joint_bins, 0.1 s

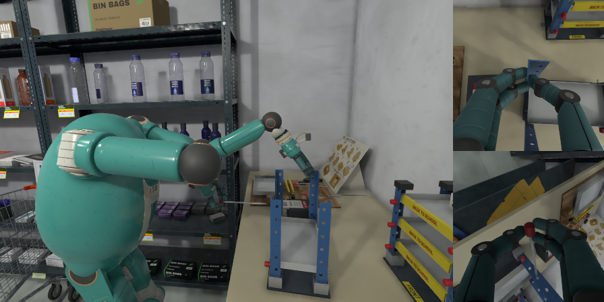R joints 89 45 -89 130 40 -59 55, 386 35 140, 42 46 -78, 29 75 60, 7, tips 0 -12 145, 12 14 147, -12 12 146. L joints 86 -9 15 48 -8 -82 94, 707 -37 257, 57 -16 -81, -28 -96 0, 0, tips 0 5 145, 12 -8 146, -12 -5 145. Torso joints 478. Base. Camera 362 -884 539, 5 98 -21, 100 -6 -3

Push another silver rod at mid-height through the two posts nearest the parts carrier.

128 128 128 128 128 128 128 0 128 128 128 128 128 128 128 128 128 125 127 127 134 127 125 127 0 128 130 130 128 127 129 128 126 129 128 128 128 128
